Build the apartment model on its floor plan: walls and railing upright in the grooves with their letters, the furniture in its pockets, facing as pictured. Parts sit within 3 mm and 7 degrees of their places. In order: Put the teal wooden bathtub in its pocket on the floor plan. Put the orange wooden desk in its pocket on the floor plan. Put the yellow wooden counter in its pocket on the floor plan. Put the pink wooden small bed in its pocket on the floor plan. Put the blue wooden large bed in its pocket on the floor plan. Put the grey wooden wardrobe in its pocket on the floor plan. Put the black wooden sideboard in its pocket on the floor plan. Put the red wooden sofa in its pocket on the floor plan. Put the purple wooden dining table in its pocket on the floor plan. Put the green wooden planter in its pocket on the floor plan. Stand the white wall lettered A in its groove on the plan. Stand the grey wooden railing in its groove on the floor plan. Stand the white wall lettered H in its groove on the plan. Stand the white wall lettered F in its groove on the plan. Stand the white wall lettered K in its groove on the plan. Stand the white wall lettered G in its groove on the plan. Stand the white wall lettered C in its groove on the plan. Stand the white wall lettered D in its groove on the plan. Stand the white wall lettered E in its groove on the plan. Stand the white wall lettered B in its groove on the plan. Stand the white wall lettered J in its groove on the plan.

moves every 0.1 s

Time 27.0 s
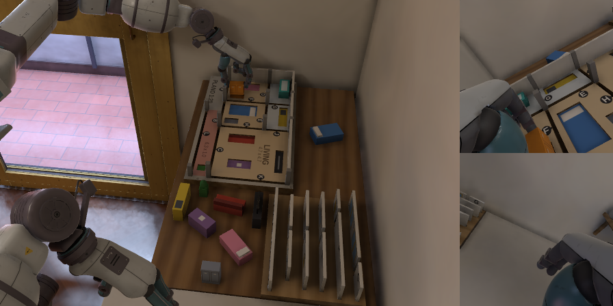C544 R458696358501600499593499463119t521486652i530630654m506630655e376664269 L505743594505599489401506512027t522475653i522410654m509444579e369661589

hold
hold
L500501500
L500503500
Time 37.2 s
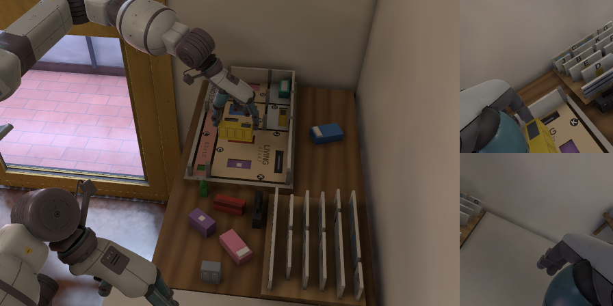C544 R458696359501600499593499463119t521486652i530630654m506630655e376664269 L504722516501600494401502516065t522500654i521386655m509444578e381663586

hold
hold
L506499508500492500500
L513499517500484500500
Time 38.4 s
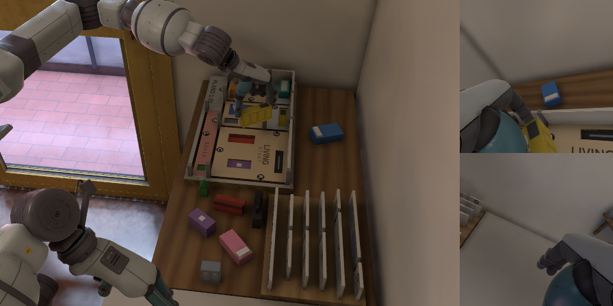C544 R458696359501600499593499463119t521486652i530630654m506630655e376664269 L519721535505600494411502454065t522500654i521386655m509444578e390666583

L517499521501479499500
L517499522501480499500
L517500521501480499500
L517500521500479500500
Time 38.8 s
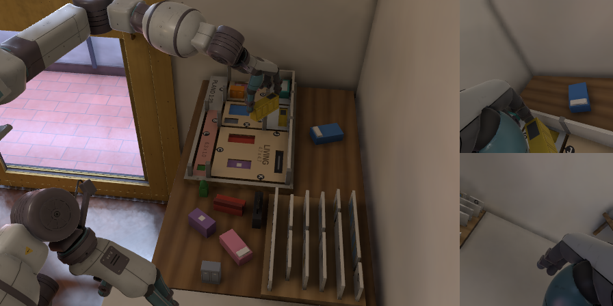C544 R458696359501600499593499463119t521486652i530630654m506630655e376664269 L526721544508600495428502431065t522500654i521386655m509444578e397668580

L517502520500479500500e523505489
L518502521501479500500e524503488
L518503521501480499500
L517504521501480499500
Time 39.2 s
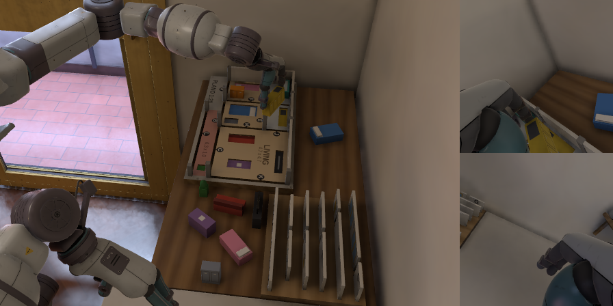C544 R458696358501600499593499463119t521486652i530630654m506630655e376664269 L533722553509600497451502413065t522500654i521386655m509444578e406670576

L517507521501479500500
L517509521501479500500
L517513520501481500500
L515518518501482499500
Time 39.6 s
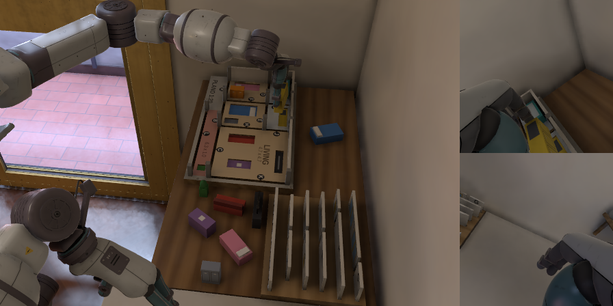C544 R458696358501600499593499463119t521486652i530630654m506630655e376664269 L539726561510600499476501403065t522500654i521386655m509444578e416673569

L511527514501486499500
L508534510501490499500
L504532505501495500500
L502525502
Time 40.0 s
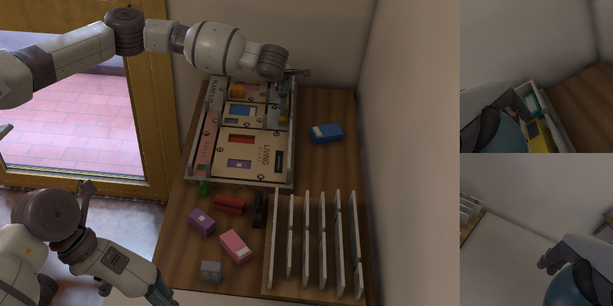C544 R458696359501600499593499463119t521486652i530630654m506630655e376664269 L542738565510600501489502401065t522500654i521386655m509444578e421678565

L500513500
hold
hold
hold
hold
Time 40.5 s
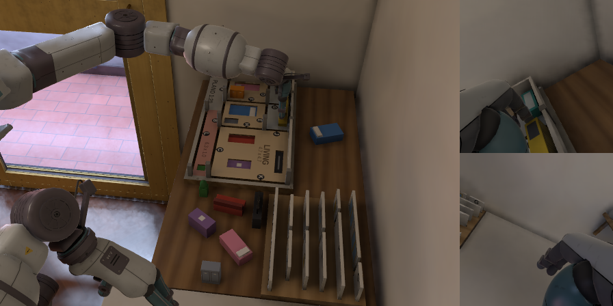C544 R458696359501600499593499463119t521486652i530630654m506630655e376664269 L542741565510599501489503401065t522500654i521386655m509444578e422679564

L500501500
L499503500499500499500
L499505501e498497502
L499506501499500499500
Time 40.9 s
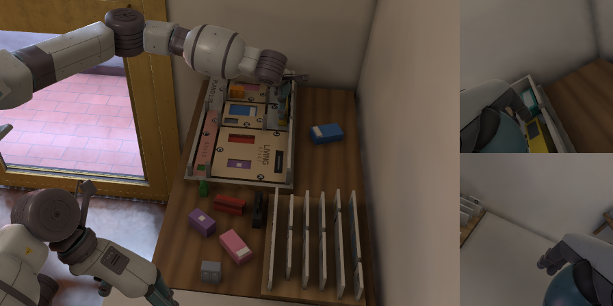C544 R458696359501600499593499463119t521486652i530630654m506630655e376664269 L542742565511599501489502401065t522500654i521386655m509444578e421678565

L500505500
L499504499
L498502498
L497500498
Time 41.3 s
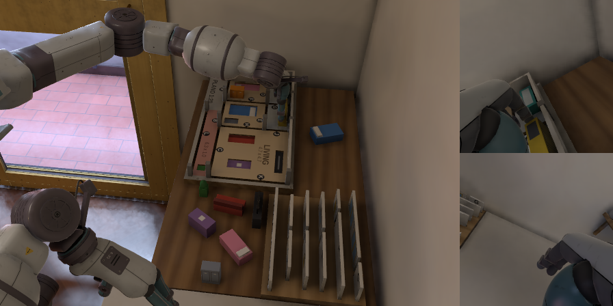C544 R458696358501600499593499463119t521486652i530630654m506630655e376664269 L542744565511599500489501401065t522500654i521386655m509444578e421678565

L498500498
L502501499499500504500
L505503499499500508500
L507503500499500509500
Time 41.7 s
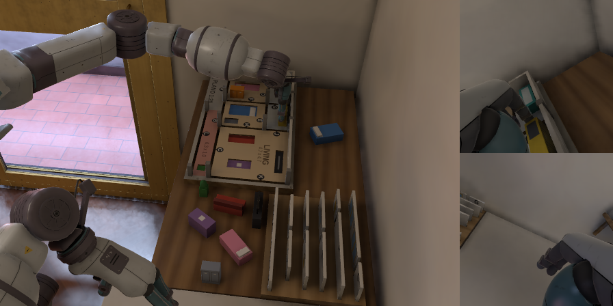C544 R458696359501600499593499463119t521486652i530630654m506630655e376664269 L542744565505600499489500401065t522500654i521386655m509444578e423679563

L505503501499500506500
L503502501
hold
hold
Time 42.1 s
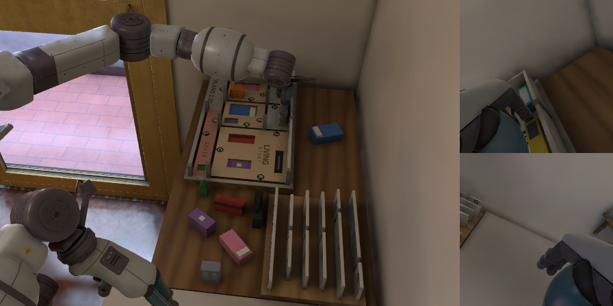C544 R458696358501600499593499463119t521486652i530630654m506630655e376664269 L543745565501600498489499401065t522500654i521386655m509444578e426679560

hold
Lt500479501i502520501
Lt500490501i501510501
L500502501t500501500i499500500
Li500499500
L500501501
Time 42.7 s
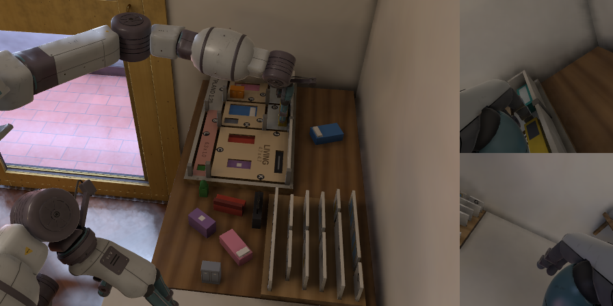C544 R458696358501600499593499463119t521486652i530630654m506630655e376664269 L543745565501600498489499401068t522503654i521384655m509444578e426679560

L500499500t500500501i500499500
L500496500t500501500i500499500
L500489498500500501500t500504500i500494500m500500501
L498482494500499501500t500502500i500496500m500501505
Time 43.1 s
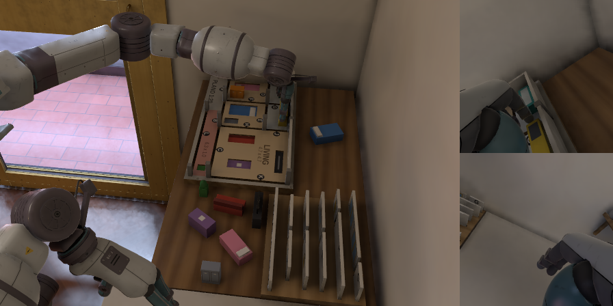C544 R458696359501600499593499463119t521486652i530630654m506630655e376664269 L543742564501600498489498401073t522505654i521380655m509444579e426679560

L495476482500497502500t500501500m500501506
L492475469501495504500m500500507
L489480455501493505500t500499499m500500507e515495487
L487488448501492506500m500500507e519496483
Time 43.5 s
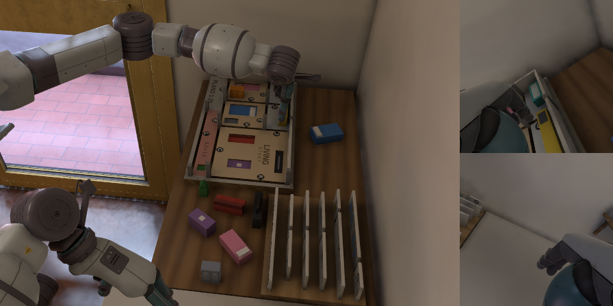C544 R458696359501600499593499463119t521486652i530630654m506630655e376664269 L539734551497600499496499400072t522504654i521379655m509445588e429677558

L485495444500491507500m500501505
L485499444500491508500m500501503
L485502449500492508500e519497479
L487504455499493507500e518484481
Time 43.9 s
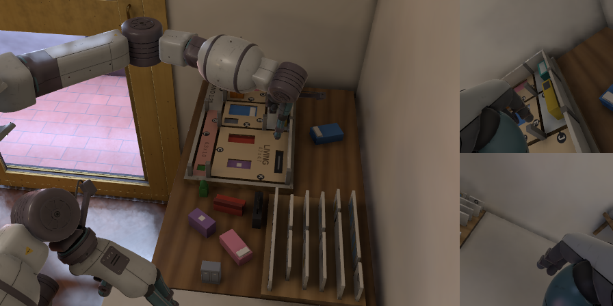C544 R458696359501600499593499463119t521486652i530630654m506630655e376664269 L533733530488599498508499400071t522505653i521379655m509446592e436677551

L487503456499493506500e518471481
L486504451499492507500e520467476
L484504447499491507500e523468471
L485504445499491507500e521471469
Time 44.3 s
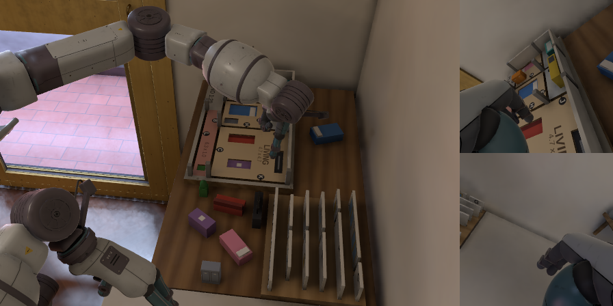C544 R458696358501600499593499463119t521486652i530630654m506630655e376664269 L527735510480598496519499402071t522505653i521379655m509446592e444666542

L484504445498491507500e521474467
L484504445498491507500e521479465
L484505445498491507500e520487465
L484505444498491507500e518490465
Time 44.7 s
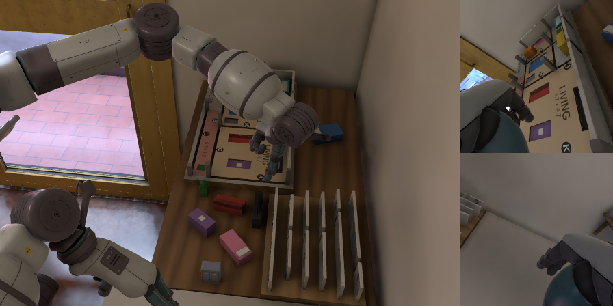C544 R458696359501600499593499463119t521486652i530630654m506630655e376664270 L520737488473596491530500405071t522505653i521379655m509446592e451658529

Re499496500 L484505444497491507500e516493466
L484504444497490507500e515494466
L483508446497490508500e514495465
L484505445497491507500e514489462
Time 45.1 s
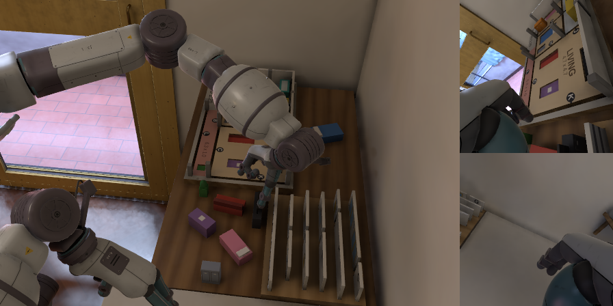C544 R458696359501600499593499463119t521486652i530630654m506630655e376664269 L513739466466593484542500409071t522505653i521379655m509446592e457655516

L485505444496491506500e512488463
L484507444496491506500e511497465
L484510447496491506500
L485514450497491506500
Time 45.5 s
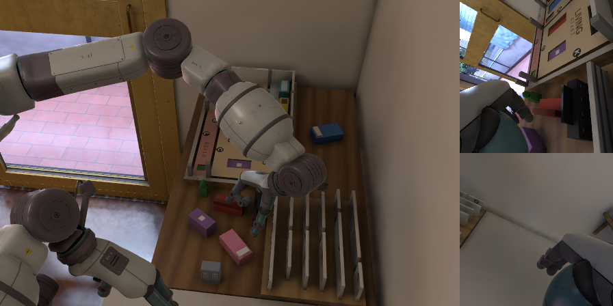C544 R458696358501600499593499463119t521486652i530630654m506630655e376664269 L507741444461589476553500415071t522505653i521379655m509446592e462653502

L488515457497493505500
L491516470497495503500
L495513484
L497507494
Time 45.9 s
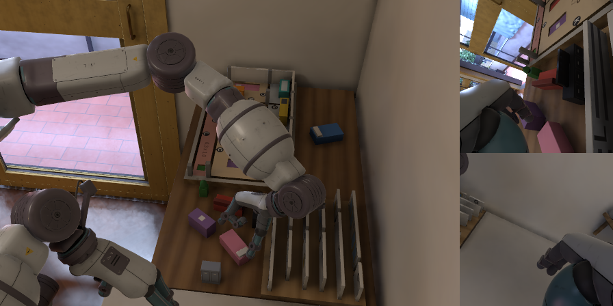C544 R458696358501600499593499463119t521486652i530630654m506630655e376664269 L504747433459587471558500418071t522505653i521379655m509446592e464659495

hold
hold
hold
L501504499499499501500
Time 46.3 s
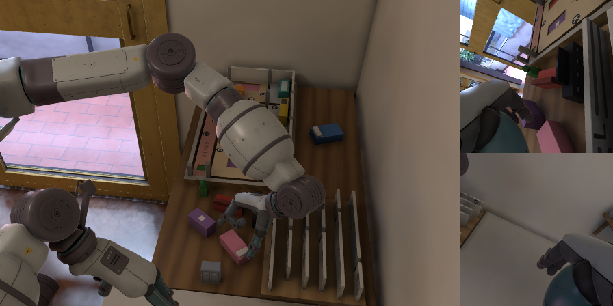C544 R458696359501600499593499463119t521486652i530630654m506630655e376664269 L504747433460587471558499418071t522505653i521379655m509446592e464659495

L501509498e501505496
L501514498499500501500e501505494
L501516499t500497500i501501500
L500515500t500493500i501505500
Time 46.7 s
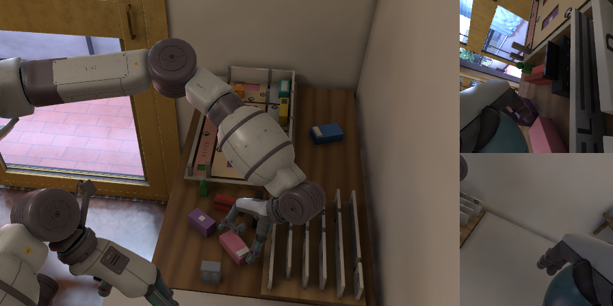C544 R458696358501600499593499463119t521486652i530630654m506630655e376664269 L504753432458586469558499419069t522503653i521380655m509446592e464662493

L500511500i500508500
L500505500t500494500i500510500
Lt500494500i500504500
Lt500498500i500501500
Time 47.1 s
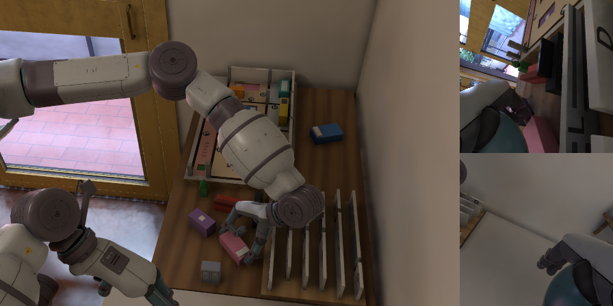C544 R458696359501600499593499463119t521486652i530630654m506630655e376664269 L504755432459586469558499419060t522497653i521387655m509446592e465663493

Lt500490501i501507501m500500499
Lt500483501i501517501m500500496
Lt500477500i501523500
Lm500500496
L500497500t501478499i502523500m500500496
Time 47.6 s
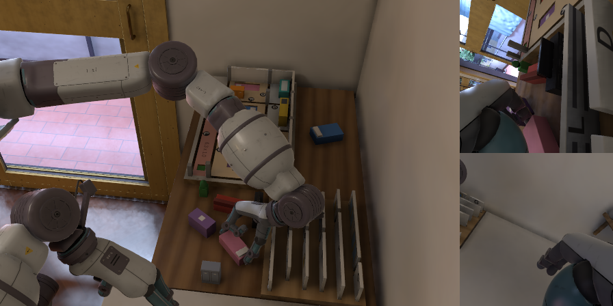C544 R458696359501600499593499463119t521486652i530630654m506630655e376664269 L504755432459586469558499419057t521495653i521388655m509446588e465663493

L500490500m500500496
L501479506500502500500m500500496
L502470516500506500500
L503468530499512500500m500500496e494479520
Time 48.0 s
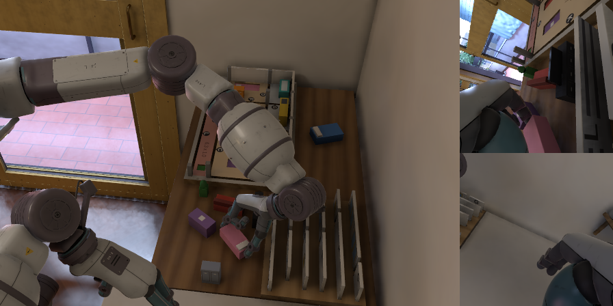C544 R458696358501600500593499463119t521486652i530630654m506630655e376664269 L504748435458586471555499417057t521495653i522388655m509446583e464660495

L503473542499517500500e493480524
L504480550500519501500e491481526
L504487553500520501500m500499498e491486528
L504492553500521501500e490489528
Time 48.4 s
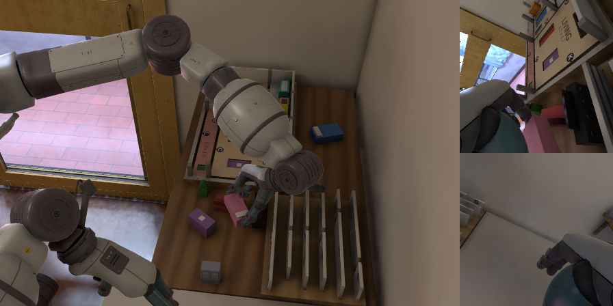C544 R458696359501600500593499463119t521486652i530630654m506630655e376664269 L505739454452585481533498406057t522495653i522388655m509446580e460652506

L504494552500521500500e490490528
L504496552501521500500e488489528
L504496552501521500500
L503498553501521501500
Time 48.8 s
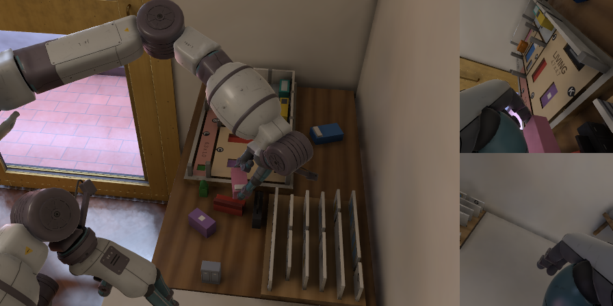C544 R458696359501600500593499463119t521486652i530630654m506630655e376664269 L507737475448585496505498400058t522495653i522388655m509445579e456648518

L503497553500520500500
L503497552500520500500e481492534
L503497552500521500500e479491534
L503497552501521500500e476493536
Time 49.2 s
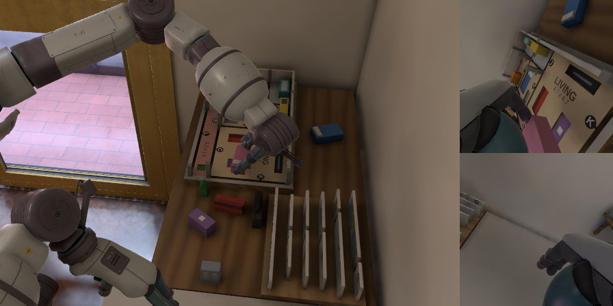C544 R458696359501600500593499463119t521486652i530630654m506630655e376664269 L508736497448585511476498403058t522495653i522388655m509445579e448646532

L503497552500521500500e475497537
L503497552500521500500e472504540
L502498552500521500500e469516544
L502498552501520500500e465523546
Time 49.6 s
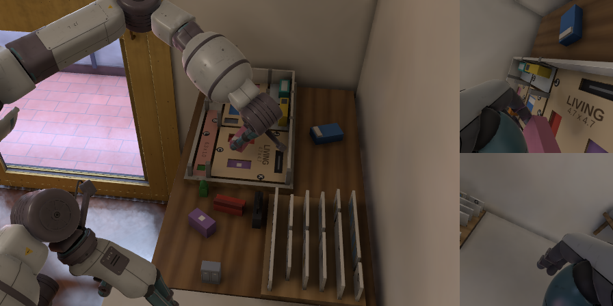C544 R458696358501600500593499463119t521486652i530630654m506630655e376664269 L510734519453584525450498414058t522495653i522388655m509445579e437647548

L502498552500520500500e462526545
L502497552500520500500e460524542
L502497553500521500500e456524541
L502497553501521500500e456523537
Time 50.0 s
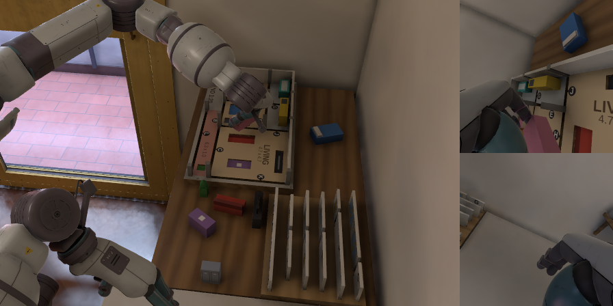C544 R458696359501600500593499463119t521486652i530630654m506630655e376664269 L511733540461584538428498431058t522495653i522388655m509445579e421657565

L501498553501521500500
L502497553501520500500
L502497553500520500500
L502498553500521500500
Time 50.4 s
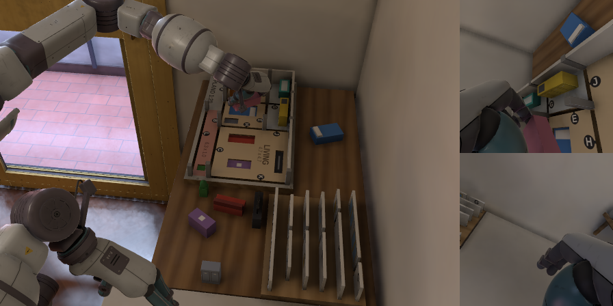C544 R458696359501600500593499463119t521486652i530630654m506630655e376664269 L512732562472583548411497454058t522495653i522388655m509445579e403665577

L501498553500521500500
L501499554501521500500
L501501554500521500500
L502505555500521499500
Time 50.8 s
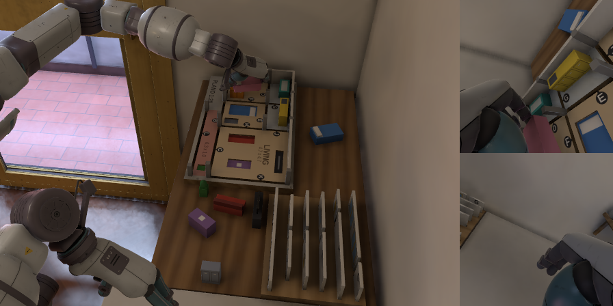C544 R458696359501600500593499463119t521486652i530630654m506630655e376664269 L513732584487582555402496481058t522495653i522388655m509445579e386671585

L502510555500520499500t502478500i501522500m500499499
L501518550500518499500
L501527541500515500500
L501530527500511499500
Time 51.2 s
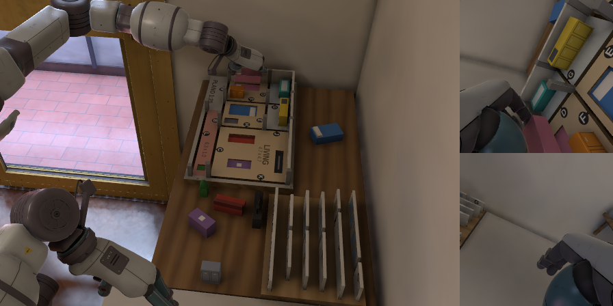C544 R458696359501600499593499463119t521486652i530630654m506630655e376664269 L514738604501582557400496506058t522495654i521388655m509444578e376675587

L501527513500506499500
L500518504e499502500
L500509500e500502500
Le499502500
